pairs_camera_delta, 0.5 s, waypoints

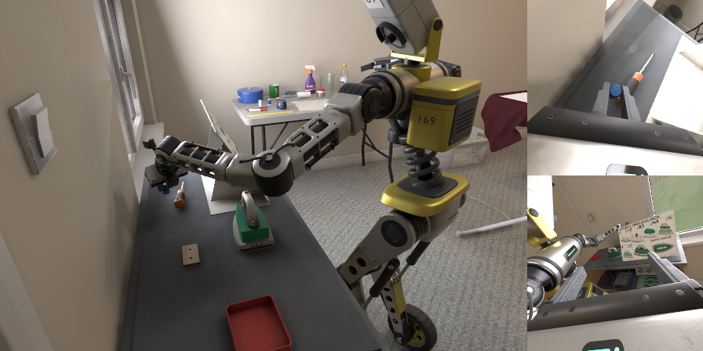R 426 -413 1326, -76 37 -53, -61 -15 77, 110. L -302 30 1062, -30 45 84, 81 -34 47, 20. Base. Camera 574, -4 -90 -43

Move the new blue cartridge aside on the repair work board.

R: position x=+0 y=+0 z=+0 | L: position x=+85 y=+86 z=-152 rotation rx=+3.3 ry=-3.5 rz=-6.7 grip=-20 | base forward=+0 left=+0 turn_left=+0.0
